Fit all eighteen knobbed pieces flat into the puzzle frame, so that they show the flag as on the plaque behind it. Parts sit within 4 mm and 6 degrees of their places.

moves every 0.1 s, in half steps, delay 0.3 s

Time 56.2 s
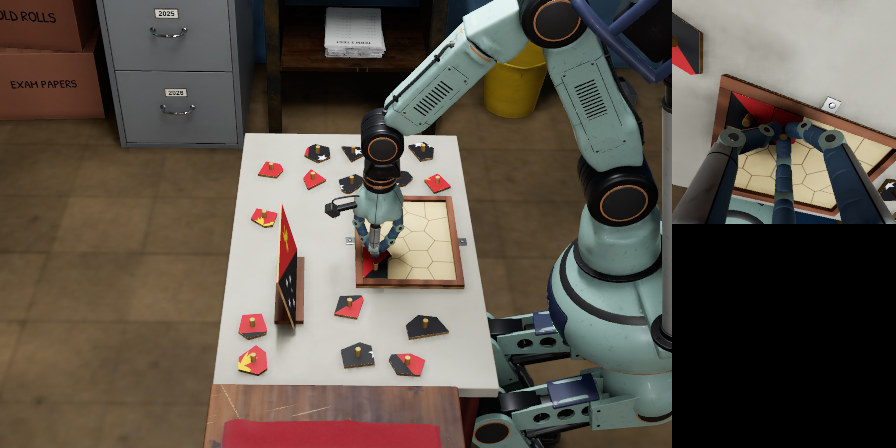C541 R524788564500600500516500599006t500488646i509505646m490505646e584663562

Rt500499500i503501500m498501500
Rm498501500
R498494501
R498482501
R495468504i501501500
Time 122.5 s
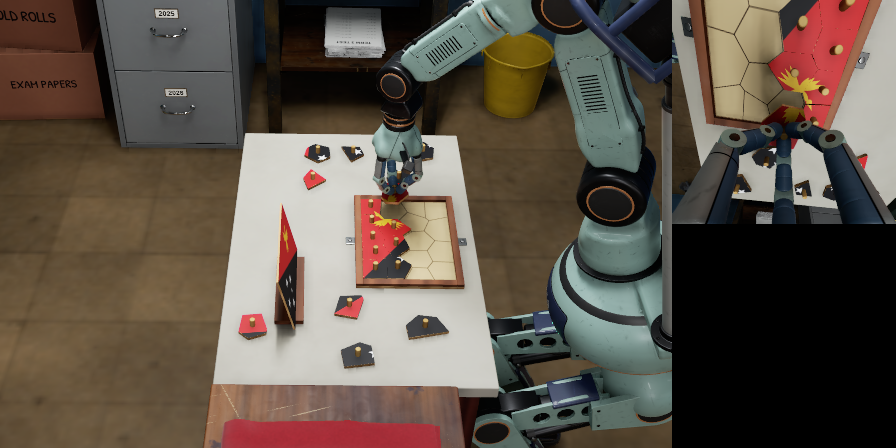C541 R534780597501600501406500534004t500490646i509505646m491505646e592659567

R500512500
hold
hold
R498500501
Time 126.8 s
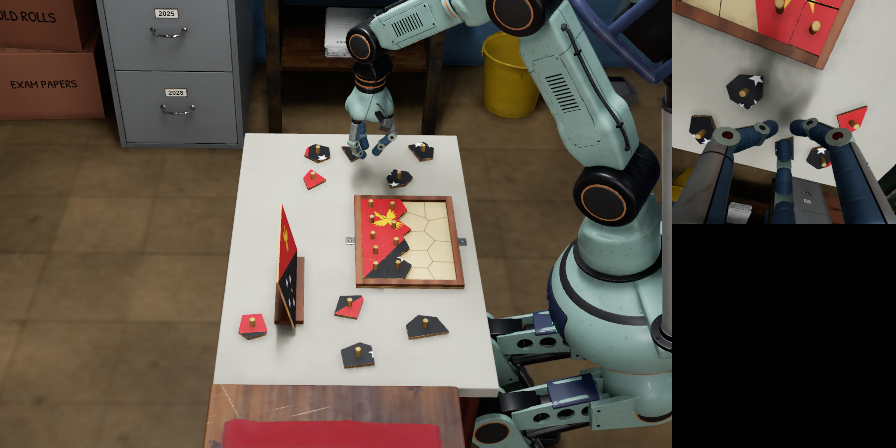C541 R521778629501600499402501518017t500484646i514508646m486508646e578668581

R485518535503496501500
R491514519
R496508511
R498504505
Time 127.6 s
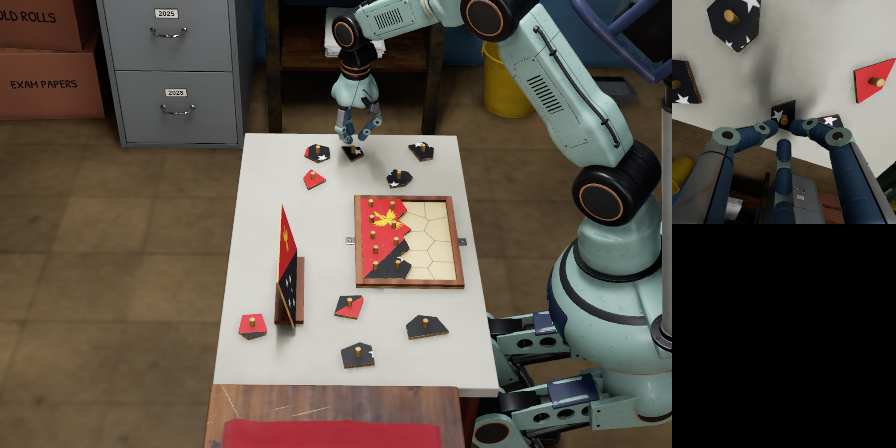C541 R515781644500600500401500513017t500484646i514508646m486508646e571677592

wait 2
R500510500
R500522500
R500528500
R500528500
R499524498
R499518498
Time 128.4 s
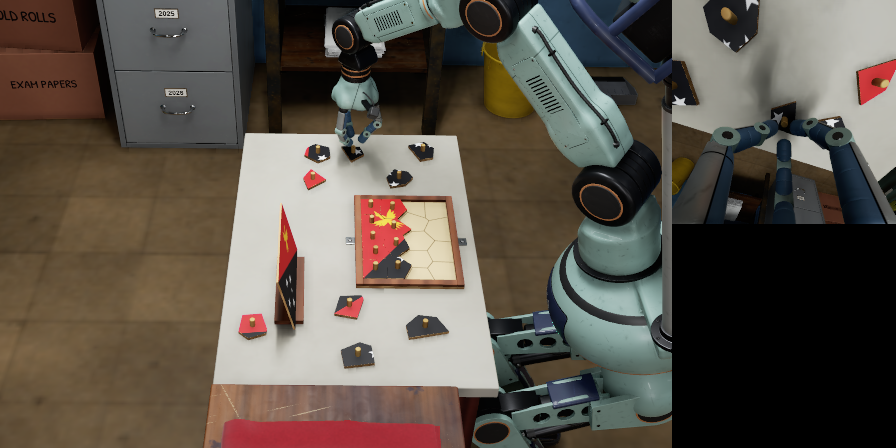C541 R515784644500600500401500513017t500484646i514508646m486508646e570678592

hold
hold
R500500500
hold
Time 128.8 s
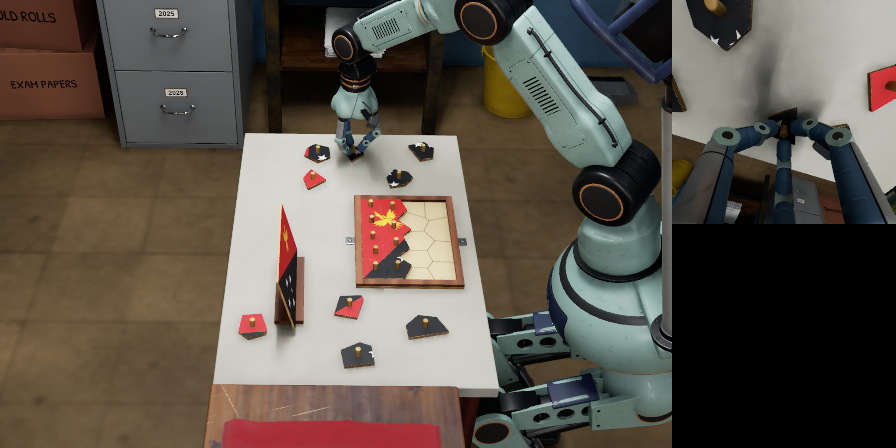C541 R515789644500600500401500513017t500484646i514508646m486508646e569680593

Rt500504500i496498500m504498500
hold
Rt500504500i496498500m504498500
Rt500504500i496497500m504498500
Rt500504500i496498500m504498500
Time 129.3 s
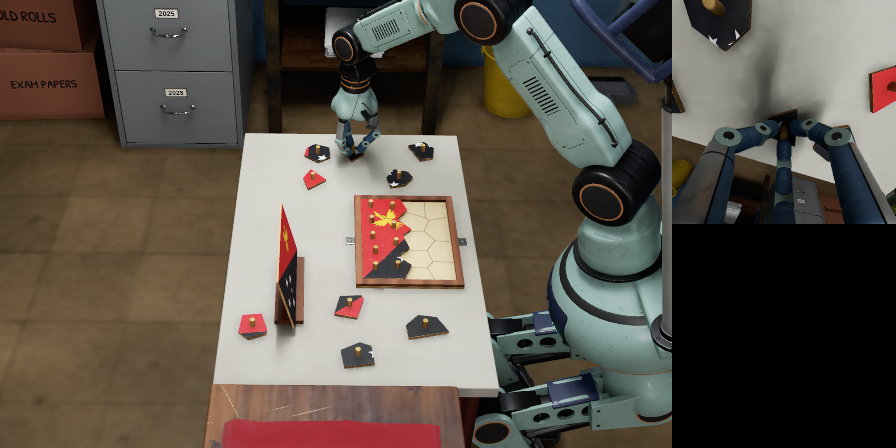C541 R515789644500600500401500513013t500486646i513507646m487507646e568680593

Rt500500499i499499500m501499500
Rt500504498i493496496m506496496
Rt500509495i487493492m512492492
R500498500t500513493i484491489m516491489
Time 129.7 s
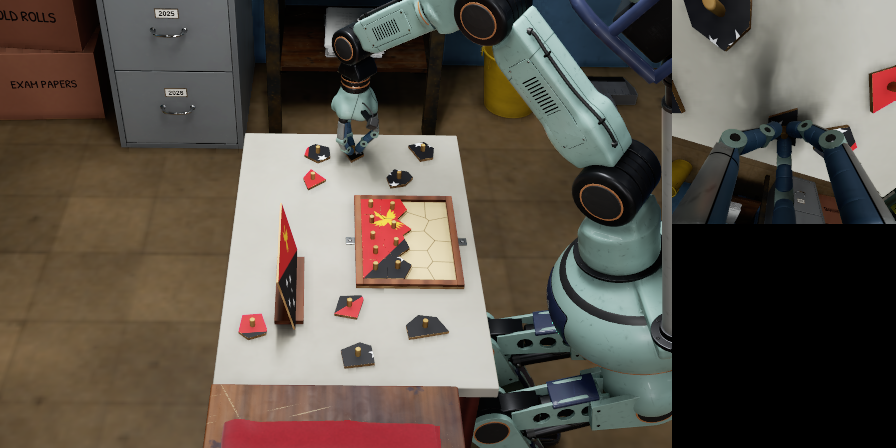C541 R515789644500600500401500513007t500489647i510506647m490506647e569680593

R500488500m515492490
R502474499
R503464492500496500500i486492491
R507460481500492500500
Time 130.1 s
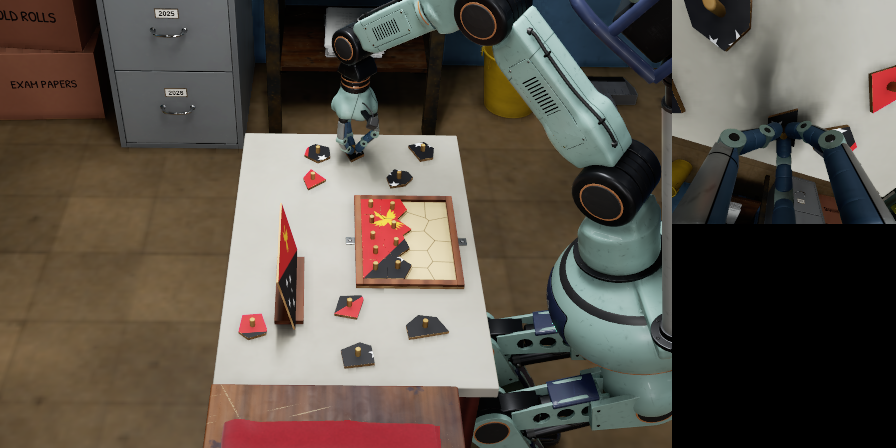C541 R515789644500600500401500513004t500489646i508505646m491505646e569680593

R511462462500486500500
R518468442499478498500
R525482423499472498500
R529494413500468500500
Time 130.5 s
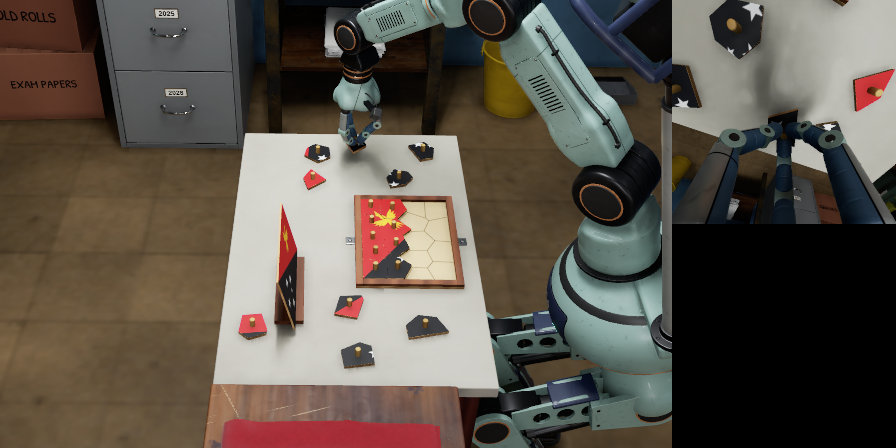C541 R516781641500600500400500509004t500490646i508505646m491505646e571676591

R529500408498466501500
R530500405497466499500
R530500405499466498500
R528500406500466500500
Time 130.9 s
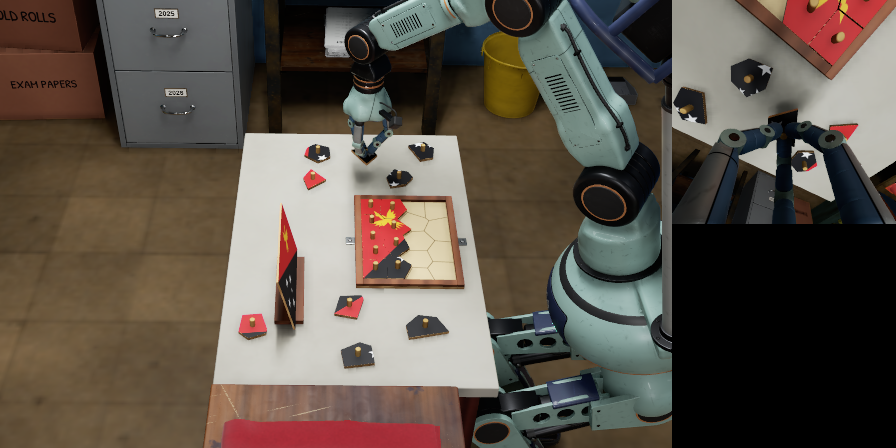C541 R521778624500600501401500487004t500490646i508505646m491505646e578668581

R530500405498464501500
R531500407497466499500
R530500405499466498500
R530500405499466498500
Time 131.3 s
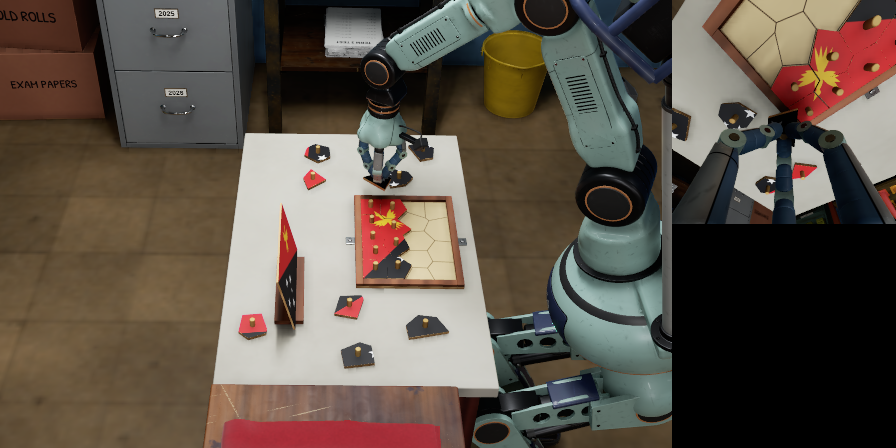C541 R527778606500600501406500465004t500490646i508505646m491505646e587662571

R530500405497464499500i486491491m514491491
R528500406497466499500
R527500404498466501500
R528500406498466501500
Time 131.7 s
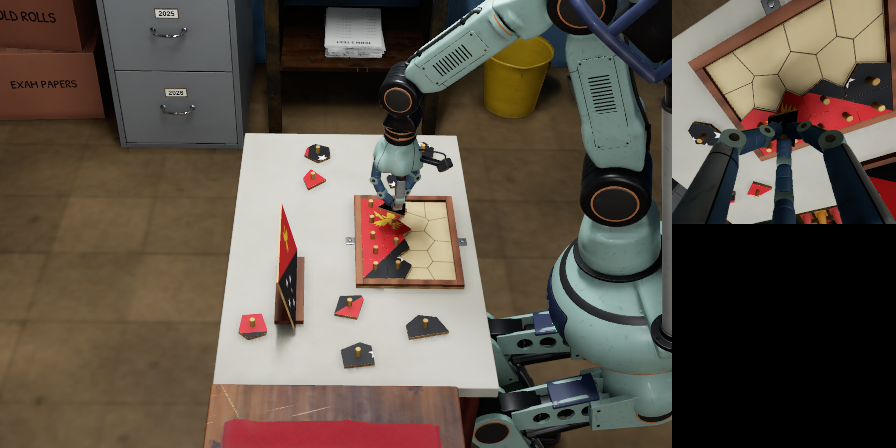C541 R534778583500600501420501439004t500490646i508505646m491505646e596658564

R527498418499470498500
R523502428499474498500
R517512444497480499500
R512520459498486501500
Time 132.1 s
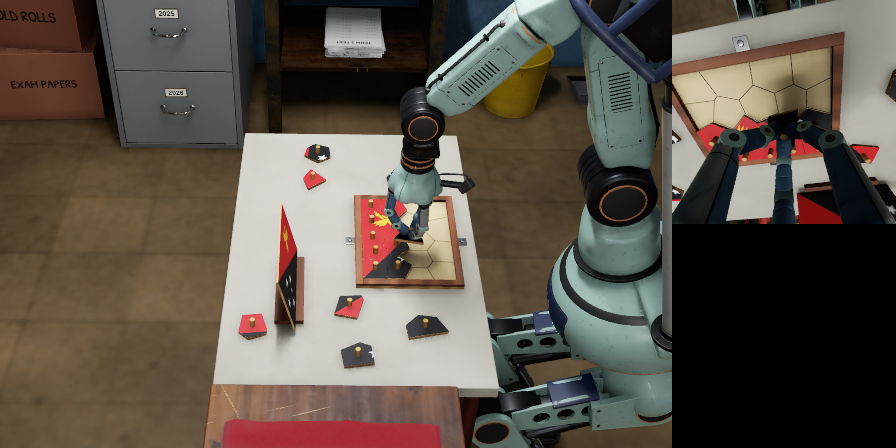C541 R541778562500600501439501421004t500490646i508505646m491505646e603655562

R507526477498492501500
R504528489497496499500
R500524496
R499516498500500500500
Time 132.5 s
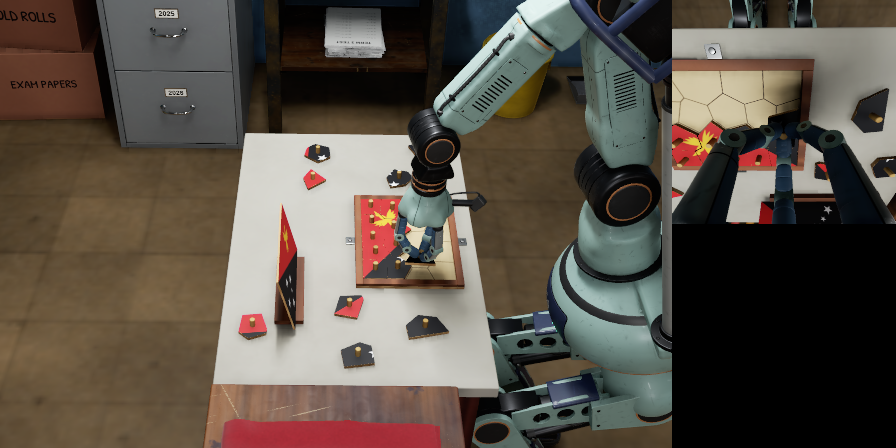C541 R544781551500600501450501413004t500490646i508505646m491505646e604655562

R500508500
hold
hold
hold
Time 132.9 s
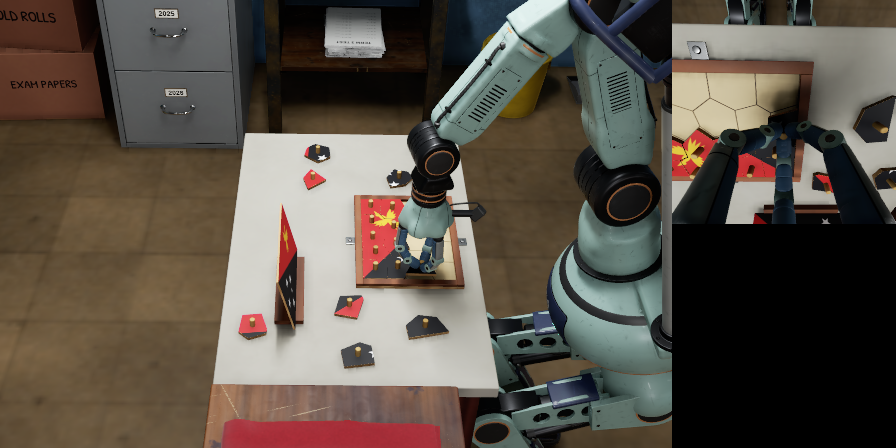C541 R544785551501600500451500413004t500490646i508505646m491505646e600656561

hold
hold
Ri487490491
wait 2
R499504498500496500500
R501506497500494500500
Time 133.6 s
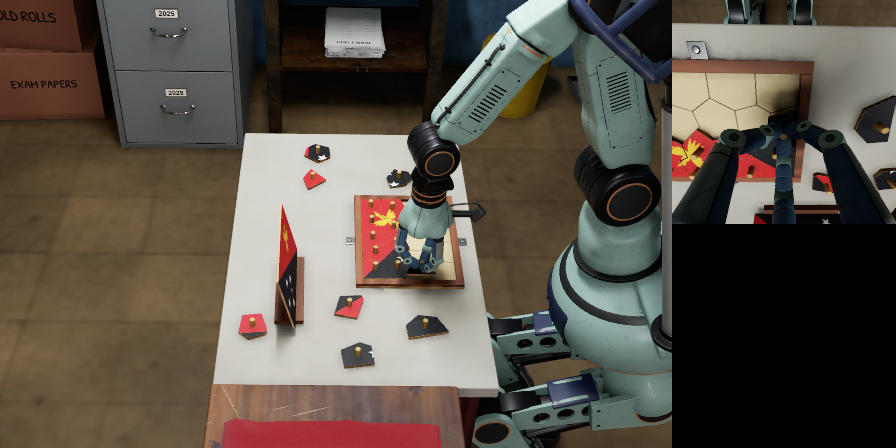C541 R544785551500600500451500413004t500489646i508505646m491505646e600656561

R502508499
R500508500
R497508499
R497506497
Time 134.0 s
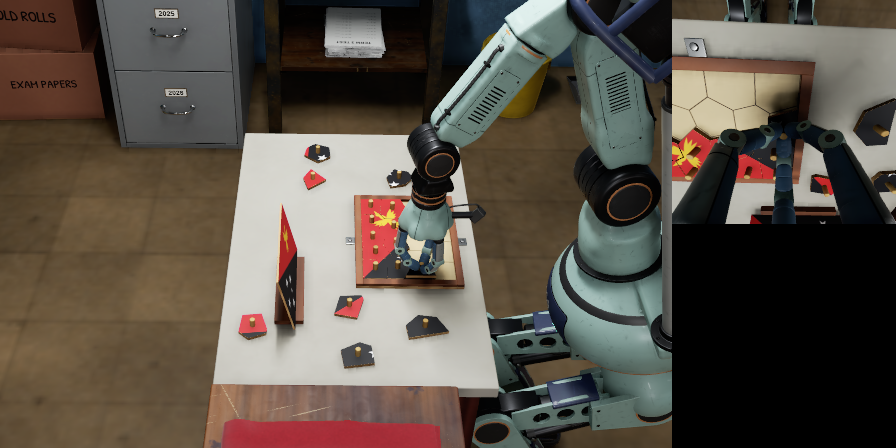C541 R544786550500600500453500412004t500489646i509504646m491505646e599657561

R497504499
R497504499
hold
hold
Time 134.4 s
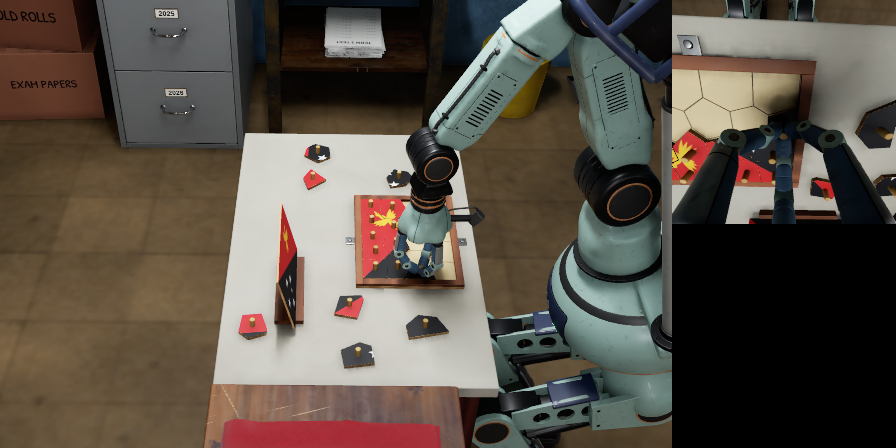C541 R544788550501600500453500412004t500489646i509504646m491505646e597657561

hold
Rt500506497i493495496m507496496
Rt500501500i499500500m501500500
Rt500498500i502501500m498501500
Rt500496500i503502500m497502500
Ri503502500m497502500
hold
Rt500499500i503502500m498501500
Rt500499500m498501500
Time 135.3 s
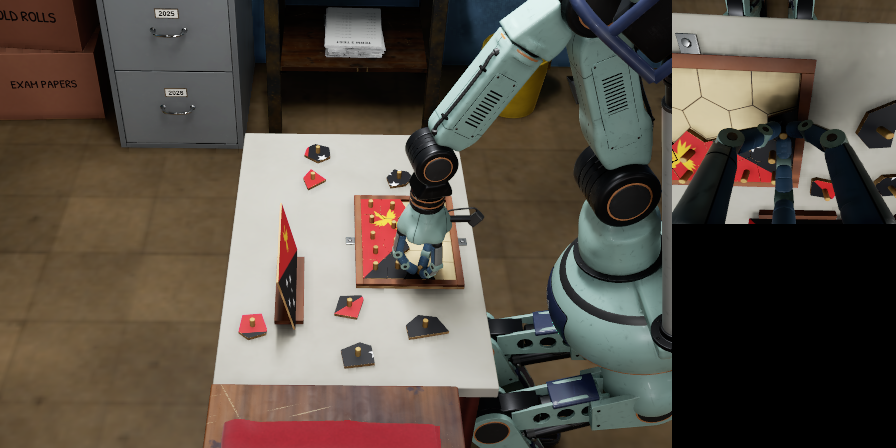C541 R544788550500600500453500412008t500487646i510505646m490506646e597657561

R500492500t500499500
R500480500
R501468506500502500500
R500462515500506500500t500499500
R498462534500514500500
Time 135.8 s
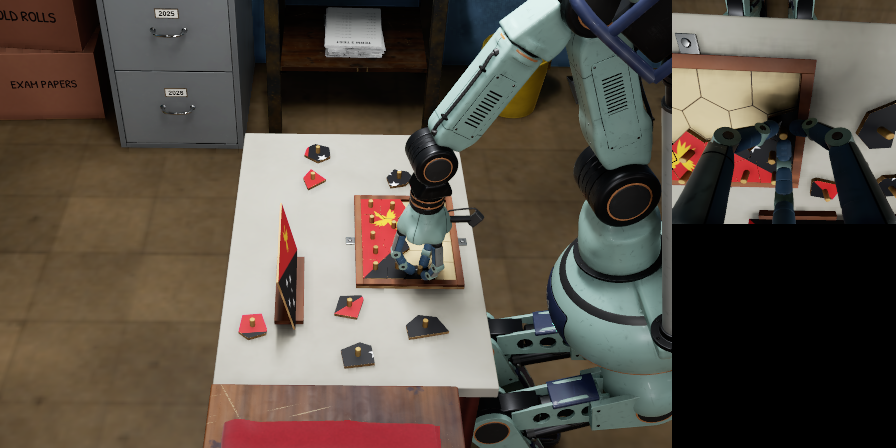C541 R544788550500600500453500412016t500484646i514508646m486508646e597657561

R496472554500522500500
R492482576500532500500
R493492595500540500500
R491498607502544499500
